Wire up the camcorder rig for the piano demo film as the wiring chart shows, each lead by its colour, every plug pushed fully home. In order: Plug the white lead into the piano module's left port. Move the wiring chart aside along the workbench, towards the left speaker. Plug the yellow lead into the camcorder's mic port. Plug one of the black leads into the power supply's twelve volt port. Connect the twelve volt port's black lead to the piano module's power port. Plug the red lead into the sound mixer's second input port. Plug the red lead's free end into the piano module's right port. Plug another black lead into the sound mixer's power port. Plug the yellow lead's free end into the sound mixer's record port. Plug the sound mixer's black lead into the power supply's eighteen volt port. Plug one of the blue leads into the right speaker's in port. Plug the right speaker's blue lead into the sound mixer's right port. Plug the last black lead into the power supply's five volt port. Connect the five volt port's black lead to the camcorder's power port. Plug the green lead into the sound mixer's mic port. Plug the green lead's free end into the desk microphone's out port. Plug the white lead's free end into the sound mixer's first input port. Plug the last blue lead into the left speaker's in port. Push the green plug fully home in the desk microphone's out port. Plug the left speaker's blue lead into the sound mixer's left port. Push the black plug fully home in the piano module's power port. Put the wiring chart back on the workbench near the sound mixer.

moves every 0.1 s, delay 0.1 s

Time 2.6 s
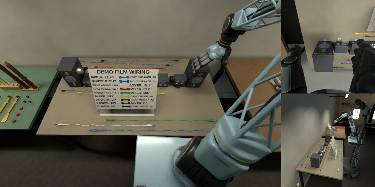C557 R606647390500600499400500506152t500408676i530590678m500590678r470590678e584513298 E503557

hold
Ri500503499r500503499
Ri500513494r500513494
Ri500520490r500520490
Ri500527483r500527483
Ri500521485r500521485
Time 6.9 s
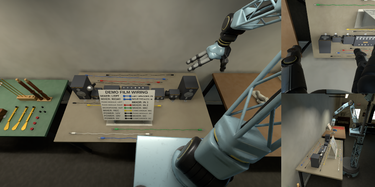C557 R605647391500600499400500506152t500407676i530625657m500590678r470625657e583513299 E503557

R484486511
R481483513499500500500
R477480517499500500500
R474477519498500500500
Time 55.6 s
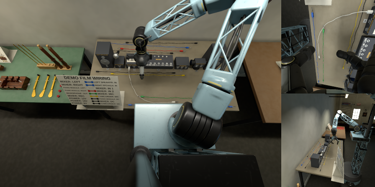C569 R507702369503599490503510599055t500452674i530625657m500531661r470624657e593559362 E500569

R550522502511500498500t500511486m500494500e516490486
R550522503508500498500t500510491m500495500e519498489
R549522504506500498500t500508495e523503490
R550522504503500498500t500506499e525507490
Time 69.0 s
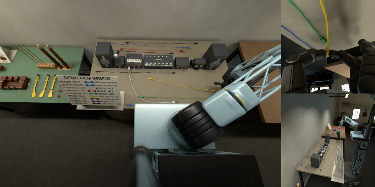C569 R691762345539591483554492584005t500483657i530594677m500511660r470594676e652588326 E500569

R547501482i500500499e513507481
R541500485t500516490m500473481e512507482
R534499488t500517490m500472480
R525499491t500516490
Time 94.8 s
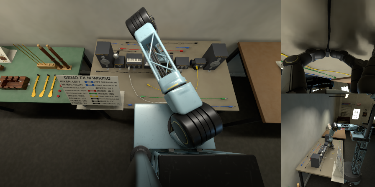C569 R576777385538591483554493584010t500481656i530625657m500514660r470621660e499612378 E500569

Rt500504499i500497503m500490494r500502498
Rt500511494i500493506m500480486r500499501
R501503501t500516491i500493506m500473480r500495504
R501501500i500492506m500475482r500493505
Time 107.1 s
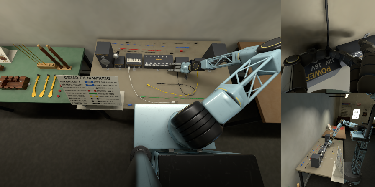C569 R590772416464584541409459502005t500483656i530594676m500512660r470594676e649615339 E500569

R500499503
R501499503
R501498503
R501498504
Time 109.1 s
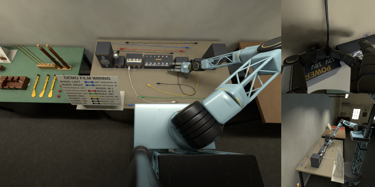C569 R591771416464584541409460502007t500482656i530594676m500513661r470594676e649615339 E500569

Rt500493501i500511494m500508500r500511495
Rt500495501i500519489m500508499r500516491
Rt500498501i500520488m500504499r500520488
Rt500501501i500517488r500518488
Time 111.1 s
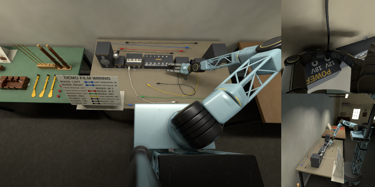C569 R590773415464584541409459502008t500482658i530621661m500514660r470619662e648615340 E500569

Rt500517489i500494505m500474481r500495504
R500499500497498500500t500517490i500494505m500473481r500495504
R500498500494497500500i500495503r500497502
Ri500496503r500497502
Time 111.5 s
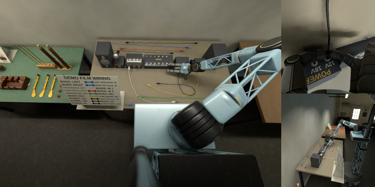C569 R590773415463585538409460501005t500484656i530612667m500513659r470611668e650617337 E500569

Ri500496503m500472481
Ri500495503r500497502
Ri500498501r500497502
hold
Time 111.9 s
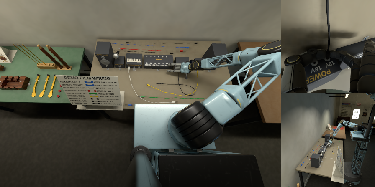C569 R590773415463586536409460501005t500484656i530606671m500513659r470608670e650617337 E500569

R500500503499500500500i500498501
R500500505
R501500507i500496502
R500500509i500496502
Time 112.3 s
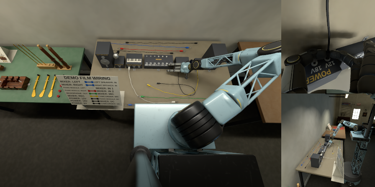C569 R590773415463586535409459502005t500484656i530605672m500513659r470606671e651618337 E500569

R500500509
Rt500516491i500496502
hold
R500499505
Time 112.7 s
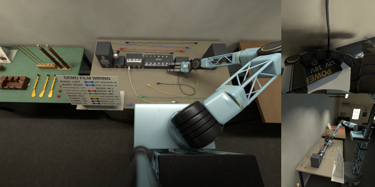C569 R590773416463586535409460502005t500484656i530599675m500513659r470606671e650619337 E500569

Ri500497501
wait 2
R500499503i500498501
R500500501t500512493m500478486
Rt500504498i500499500m500492496
Rt500499500i500501499m500499500
Rm500500501
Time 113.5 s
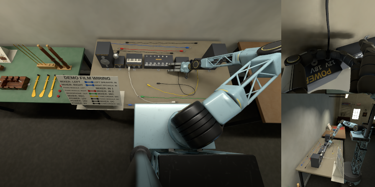C569 R590773416463586535409460502006t500483656i530595676m500513659r470606671e651618337 E500569

Rt500499500m500500499
Rm500500499
Rt500497500m500502499
Rt500496500m500503500
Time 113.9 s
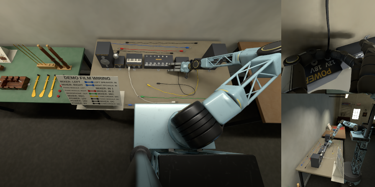C569 R590773416463586535409460502009t500482656i530596675m500515660r470606671e651619337 E500569

Rt500496500m500503500
Rt500498500i500505498m500503500r500503498
R500499499t500500501i500512494r500509494
R501497497i500513493
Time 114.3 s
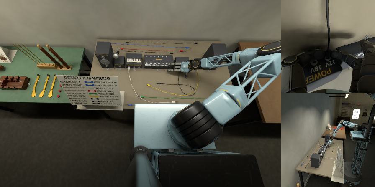C569 R590773416463586535409460502016t500478656i530597675m500518660r470607671e651619337 E500569

R502493495i500515490r500509493
R502489491502498500500i500515490r500508494
R502485487503496499500t500498501i500512491m500502501r500508493
R500483484505493498500t500497501i500508494m500503501r500506494
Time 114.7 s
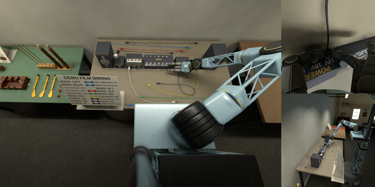C569 R591770413462585536408460499017t500479657i530618662m500519660r470619662e652614334 E500569

R497484484508490497500i500504496r500504496
R492488484510488496500t500498500
R488491486510486495500i500501499m500501500r500502499
R484494488510485494500i500505496
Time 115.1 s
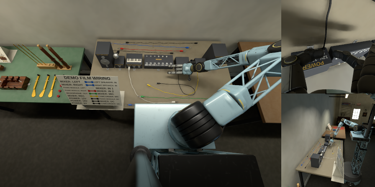C569 R589763407461583540408466480022t500476658i530620661m500522660r470624657e650604336 E500569

R482496488511485494500i500505496
R480496488510485494500
R478497488509485494500
R477499488509485493500
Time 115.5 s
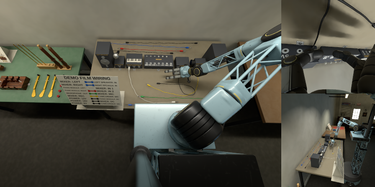C569 R581761401459580544413479455023t500476658i530624658m500522660r470625657e639597348 E500569

R477500488508484493500e474493524
R477499489507484493500e475494521
R477499487505484493500i500502498e473493521
R477499487504483493500e474492519
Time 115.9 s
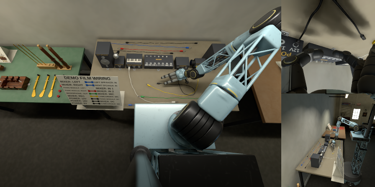C569 R571761396456579543425494434023t500476658i530623658m500522660r470625657e627594358 E500569

R477498488502482493500
R478498487501482494500
R477497487499482495500
R477497486498482495500
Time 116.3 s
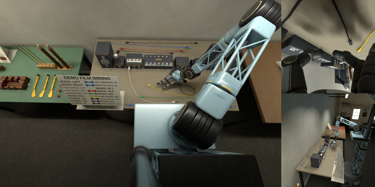C569 R561760390454582533445503417023t500476658i530623659m500522660r470625657e616590364 E500569

R478496487497483496500
R479496488496484497500e497495500
R481496489495486498500e506498496
R484497491496488499500e509501495
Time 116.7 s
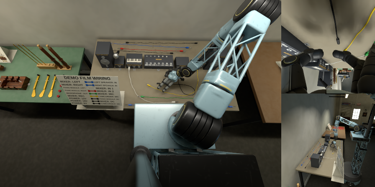C569 R552759384452586518468502405023t500476658i530623659m500522660r470625657e613587366 E500569

R486498493496489500500e502502499
R487502493496490500500
R488505493496490500500
R488507494495489501500
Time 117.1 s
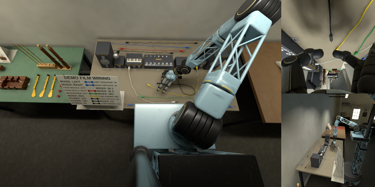C569 R546759381451587506483497401023t500476658i530623659m500522660r470625657e606587369 E500569

R490509495495490501500
R494509497497492500500
R498507498498495500500
hold
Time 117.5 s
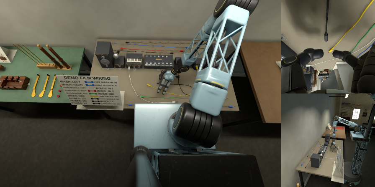C569 R543762379450586495495492400023t500476658i530623659m500522660r470625657e592588376 E500569

R499501500
hold
hold
R499504500
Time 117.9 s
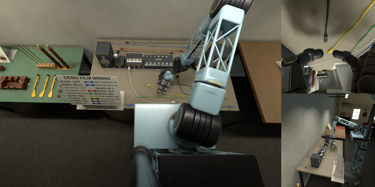C569 R543763379450586493497491400023t500476658i530623659m500522660r470625657e589588377 E500569

R499508500
R499514501500501500500
R499519502
R498522501500501500500
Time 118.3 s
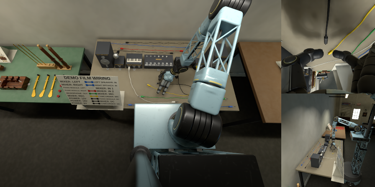C569 R542767379450586494496491401023t500476658i530623659m500522660r470625657e590594378 E500569

R498522502
R499518500500501500500
R500513500
R500508500e510509498
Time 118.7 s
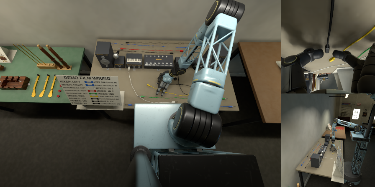C569 R542775380450586494495490401023t500476658i530623659m500522660r470625657e591601379 E500569

R500505500e508506498
Re502504500
R501504499t500499502
hold
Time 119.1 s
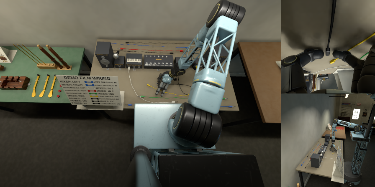C569 R542777380450586494495491401022t500477656i530623658m500522660r470625657e593603379 E500569

Rt500498503
Rt500499503m500498500
R501504500t500499502
R501504501t500502500i500499500m500494497r500498501
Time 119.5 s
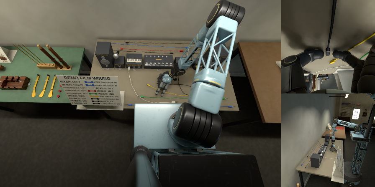C569 R542777380450586495495491401021t500477656i530623658m500521660r470625657e593603379 E500569

R501504501t500508497i500497503m500485492r500496504
Rt500514494i500494505m500476486r500493506
Rt500516493i500491508m500476486r500492506
Ri500491507m500480488r500492506
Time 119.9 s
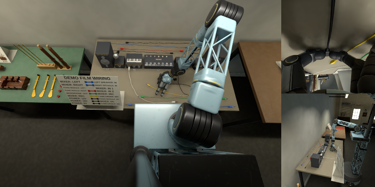C569 R542778380450586494495490401007t500482655i530623659m500512656r470619662e591603380 E500569

R500501500t500516492i500491507m500478487r500492506
R500498500t500517492i500488509m500476486r500492505
R499494501t500517491m500475485r500492505
R499489502501502500500t500518490m500474483r500492505
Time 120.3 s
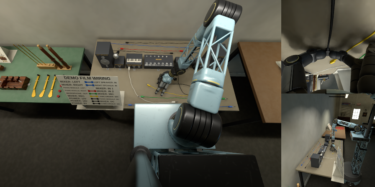C569 R542776380450586493495489401005t500483657i530615665m500512658r470608669e589602380 E500569

R498484502499504500500i500496503m500473482r500492505
R497482502496507500500
R495482502493510500500t500516490i500502499m500475483r500496502
R494484503491512500500t500518488m500473480
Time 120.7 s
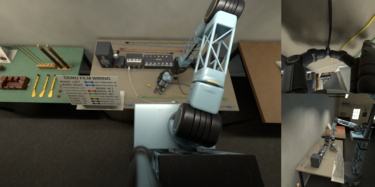C569 R541771381450586493489486402005t500484657i530606671m500512659r470601674e587596380 E500569

R491487504490513500500
R490490505490514500500r500498500
R488491505490515499500
R487492506490515499500r500497501
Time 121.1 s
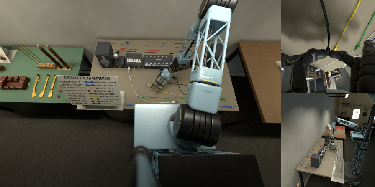C569 R537765383448585491467471410005t500484657i530607671m500512659r470597675e575590381 E500569

R485492507490515499500
R485494507491515499500
R484495508492515499500
R483495508493516499500
